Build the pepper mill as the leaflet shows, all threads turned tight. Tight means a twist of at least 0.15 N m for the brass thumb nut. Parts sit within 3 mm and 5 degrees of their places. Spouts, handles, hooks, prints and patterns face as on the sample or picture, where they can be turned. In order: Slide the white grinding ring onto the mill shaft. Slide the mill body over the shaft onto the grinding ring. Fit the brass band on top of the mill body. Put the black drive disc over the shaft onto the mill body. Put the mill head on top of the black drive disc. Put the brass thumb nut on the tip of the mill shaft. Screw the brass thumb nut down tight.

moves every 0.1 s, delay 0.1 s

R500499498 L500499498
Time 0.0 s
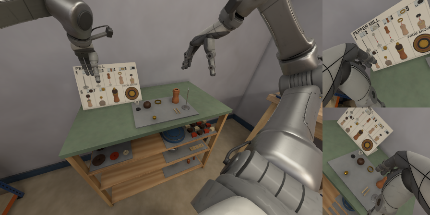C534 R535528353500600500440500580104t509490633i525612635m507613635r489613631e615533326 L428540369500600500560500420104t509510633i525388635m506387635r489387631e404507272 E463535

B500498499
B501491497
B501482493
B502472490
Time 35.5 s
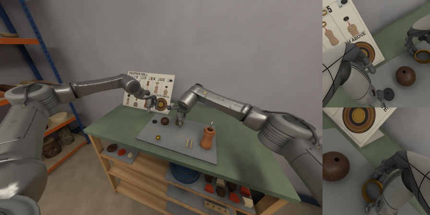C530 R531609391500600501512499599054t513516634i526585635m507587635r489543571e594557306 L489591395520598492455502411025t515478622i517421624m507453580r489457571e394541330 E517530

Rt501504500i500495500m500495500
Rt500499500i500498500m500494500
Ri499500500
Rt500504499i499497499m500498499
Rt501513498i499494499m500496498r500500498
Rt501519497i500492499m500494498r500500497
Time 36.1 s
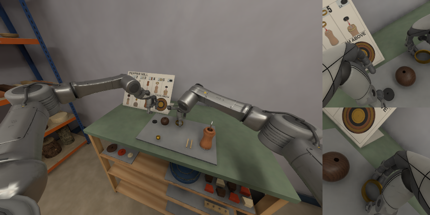C530 R531608391500600501512499599048t513518634i525582635m507582636r489543571e594557306 L489591395520598492455502411025t515478622i517421624m507453580r489457571e394541330 E517530

Rt501518497i500491499m500493498r500500497
Rt501518497i499490499m500492499r500500497
Rt501517497m500492498r500500497
Rt501517497r500500497
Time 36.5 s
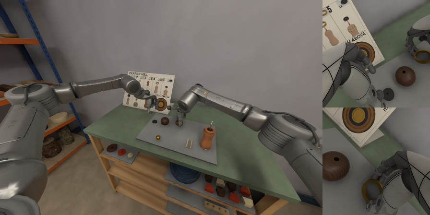C530 R531609390500600500512500599045t514520634i526581635m507582635r489544567e594557306 L489591395520598492455502411025t515478622i517421624m507453580r489457571e394541330 E517530

Rt501517497r500501497
Rt501518497r500501497
R500498498t501518497r500501497
R501490498t501518497
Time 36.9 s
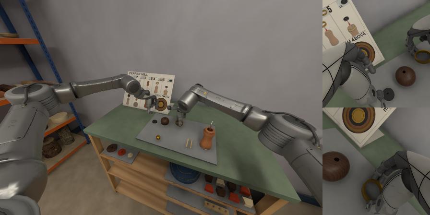C530 R531609390500600501512500599045t514520634i526581636m507582635r489544563e594557306 L489591395520598492455502411025t515478622i517421624m507453580r489457571e394541330 E517530

R503480495t501517496r500501498
R509470485t501518496
R516466473t501517497r499502499
R520463466t501517497
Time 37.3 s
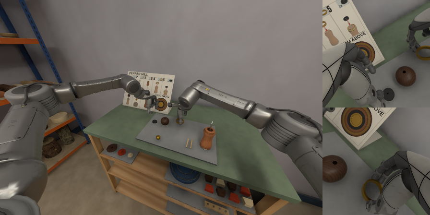C530 R532602388500600500512500599045t514520634i526581636m507582635r489546561e597554305 L489591395520598492455502411025t515478622i517421624m507453580r489457571e394541330 E517530

R522463464t501517497e528485485
R522463463t501517497
R521464463t501517497
R521463463t501517497
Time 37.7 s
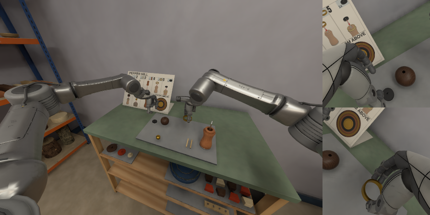C530 R540587374500600501513499599045t514520634i526581636m507582635r488547560e609546299 L489590395520598492455502411025t515478622i517421624m507453580r489457571e394541330 E517530

R522463462t501517497
R522462462499500499500t501517497
R522463463t501517497
R522467463t501517497
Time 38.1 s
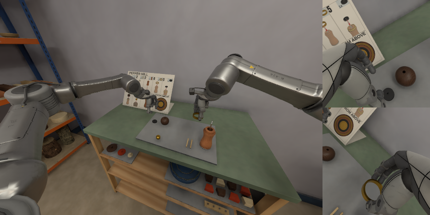C530 R549573360500600501512499599045t514520634i526581636m507582635r488547560e620538289 L489590395520598492455502411025t515478622i517421624m507453580r489457571e394541330 E517530

R521475464t501517497
R516491472t501517497
R510506483t501517497m499493499
R505510492t501517497
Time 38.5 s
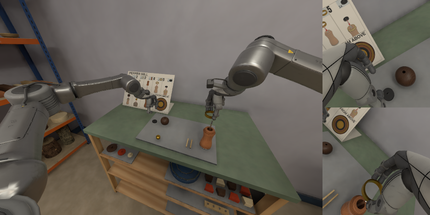C530 R556564346500600501512499599045t514520634i526581636m507582635r488547560e628532280 L489590395520598492455502411025t515478622i517421624m507453580r489457571e394541330 E517530

Rt501517497
Rt501517497i499490498
Rt501517497
R500500498t501517497
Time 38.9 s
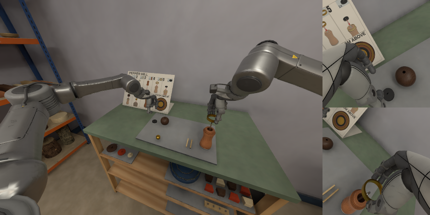C530 R557566344500600500512500599045t514520634i526581636m506582635r488547560e630534278 L489590395519598492455502411025t515478622i517421624m507453580r489457571e394541330 E517530

R500506498501500501500t501517497
R500514498501500502500t501517497
R501524498501500502500t501517497
R501531499t501517497
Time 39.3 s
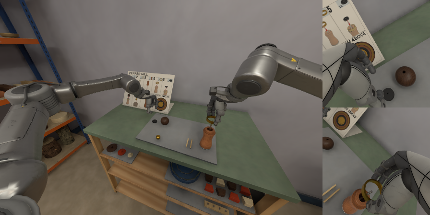C530 R557569344499600501512499599045t514520634i526581636m506582635r488547560e631535278 L489590395520598492455502411025t515478622i517421624m507453580r489457571e394541330 E517530

R500529499t501517497
R500521499t501517497
R500514498t501517497
R500511498t500513498i499493499m500494499
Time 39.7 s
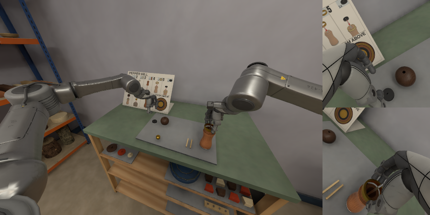C530 R557580344498600501512499599045t514520634i526581636m506582635r488547560e632541278 L489590395519598492455502411025t515478622i517421624m507453580r489457571e394541330 E517530

R500507498t500504500i500498500m500498500
Rt500499500i500501500m500501500
hold
Rt500499500i500501500m500501500
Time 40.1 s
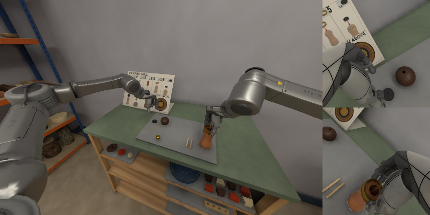C530 R557583344498600502512499599047t513519634i526582636m506583636r488547560e633543278 L489590395520598492455502411025t515478622i517421624m507453580r489457571e394541330 E517530

Rm500501500
Rt500498500i500502500m500502500
Rm500502500
hold
Ri500501500r500498504
Rr500499505
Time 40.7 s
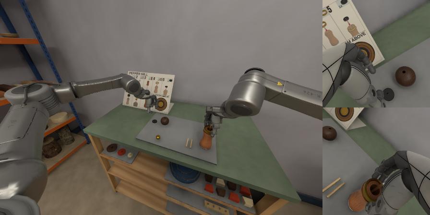C530 R557583344498600501512499599053t513516634i526585636m506586636r488547560e633543278 L489590395520598492455502411025t515478622i517421624m507453580r489457571e394541330 E517530

R501497499m501499500r501499506
R501495499r501499506
R500491499
R500488498t500502500i500498500m500498500r500498504
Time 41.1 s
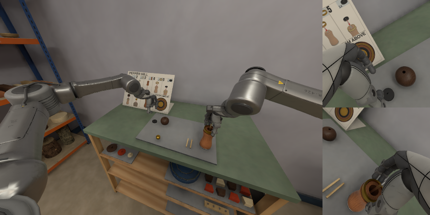C530 R557582344498600501512499599053t513516634i526585636m507585636r489545568e633543278 L489590395520598492455502411025t515478622i517421624m507453580r489457571e394541330 E517530

R500489498t501505500i500494500m500494500
R500492499
R500496499t501504500i500495500m500495500
Rt501504501
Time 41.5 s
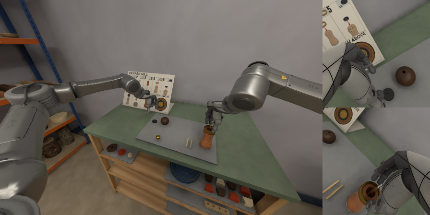C530 R557579344498600501512499599043t514520634i526579636m507579636r489543571e632541278 L489590395520598492455502411025t515478622i517421624m507453580r489457571e394541330 E517530

Rt500501500
Rt500507499i499496499m500496499r500501499
Rt500501500i500499500m500500499r500501500
Ri500501500m500501500
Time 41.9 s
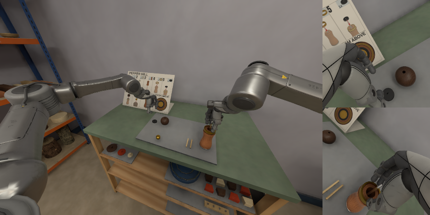C530 R557579344498600501512499599034t514525634i525576635m507576635r489544571e632541278 L489590395520598492455502411025t515478622i517421624m507453580r489457571e394541330 E517530

Rr500500501
Ri500501500
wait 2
R500502499498500499500
R500505499497500498500
R500507500497500499500
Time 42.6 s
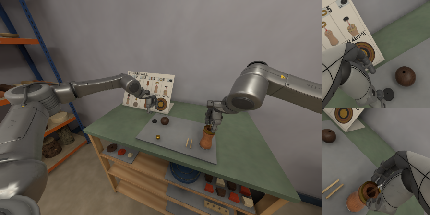C530 R557579344499600500512500599037t514524634i526577635m507578635r489544572e632541278 L489590395519598492455502411025t515478622i517421624m507453580r489457571e394541330 E517530

R500507499
R500510498
R501511498
R501512498
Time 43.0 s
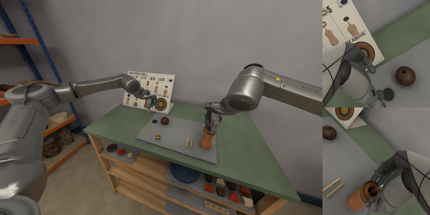C530 R557581345500600499512501599038t514524634i526577635m507577634r489544572e631541279 L489590395520598492455502411025t515478622i517421624m507453580r489457571e394541330 E517530

R501514498m500501502
R501514499496500500500m500501503
R501513499493499501500t500502500
Rt500502499 L501500500
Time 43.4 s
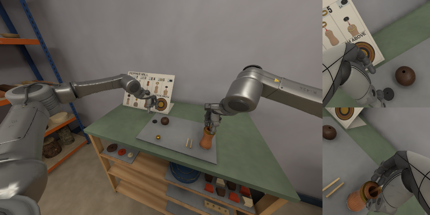C530 R557582346501600498512502599038t514522634i526578635m507576632r489544572e631542280 L489590396520598493455502411025t515478622i517421624m507453580r489457571e394541331 E517530

R501512497t501503499m500502505
R501507496500500501500
R501502495502501500500t500503500m500506505
R501499495502501500500t500499500i500502500m500508504
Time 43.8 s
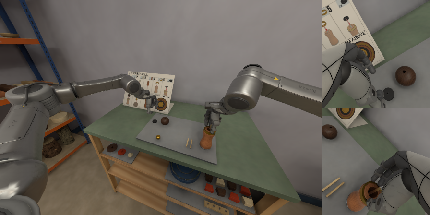C530 R557582345500600498512502599035t514525634i526578635m506574633r489544572e631542280 L489590395520598492455502411025t515478622i517421624m507453580r489457571e394541330 E517530

R501498496501500501500t499493500i500506500m500510502
R501498498501500501500t498490500i500508500m500510501
Rm500508500
R500500499i500503500
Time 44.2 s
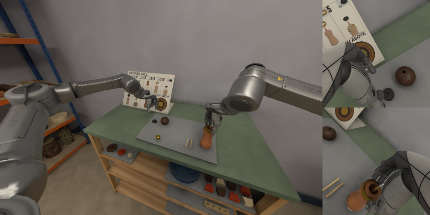C530 R557581344500600500512500599051t513518634i526584635m507585635r489544572e632541279 L489590395519598492455502411025t515478622i517421624m507453580r489457571e394541330 E517530

R500501498m500501500
R500503498i500501500
R500504499
R500506499
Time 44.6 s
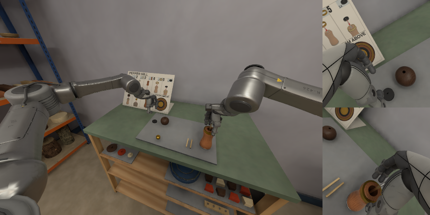C530 R557582344500600500512500599055t513515634i526586635m507587635r489544572e632541279 L489590395520598492455502411025t515478622i517421624m507453580r489457571e394541330 E517530

R500506499
R500504498
hold
hold
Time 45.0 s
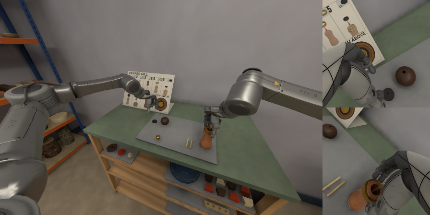C530 R557584344500600500512500599055t513515634i526587635m507587635r489544572e632543279 L489590395520598492455502411025t515478622i517421624m507453580r489457571e394541330 E517530

R501499499t500502500i500498500m500498500
Rt501505500i500495500m500495500
Ri500495500m500495500
Rt501504500i500495500m500495500
Ri500499500m500499500
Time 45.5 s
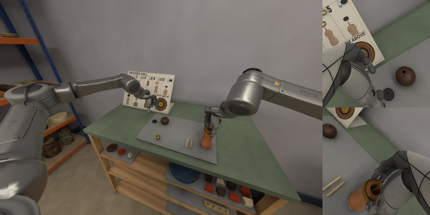C530 R557584344500600500512500599048t513518634i526582636m506582636r489544572e632543279 L489590395520598492455502411025t515478622i517421624m507453580r489457571e394541330 E517530

Rt500509499i499497499m500496499r500500498
Rt501516498i499494499m500493498r500500497
Rt501517497i499492499m500492498r500500497
Rt501517497i499491499m500491498r500500497
Rt501517497m500490498r500500497
Rt501517497r500500497
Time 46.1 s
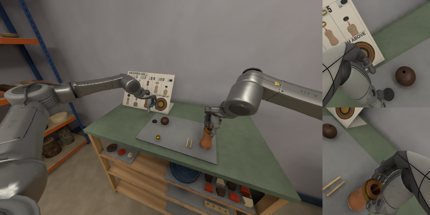C530 R557584344500600500512500599045t514520634i525581635m507582635r489544568e632543279 L489590395520598492455502411025t515478622i517421624m507453580r489457571e394541330 E517530

Rt501517497r500500497
Rt501517497r500501497
R500498499t501517497r500501497
R500497499t501517497r500501497
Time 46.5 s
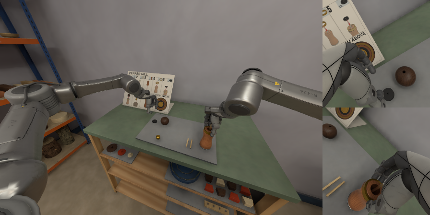C530 R557584344500600500512500599045t514520634i525581635m507582636r489544564e632543279 L489590395520598492455502411025t515478622i517421624m507453580r489457571e394541330 E517530

Rt501518497r500501498
Rt501518497
Rt501518497r500501499
Rt501517497i500491499
Rt500517497 L500500499
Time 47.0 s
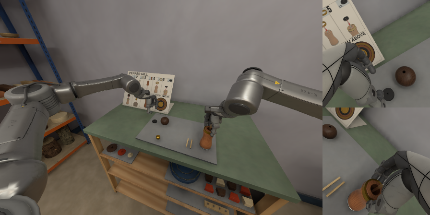C530 R557584344500600500512500599045t514520634i525581635m507582636r489546561e632542279 L489590395520598492455502411025t515478622i517421624m507453580r489457571e394541330 E517530

R501499499t500518497 L500506499
R501500499t500513498i499494499m500493498 L501514499
Rt500505500i499498500m500498500 L501524499
Rt500499500i500501500m500501500 L501529499
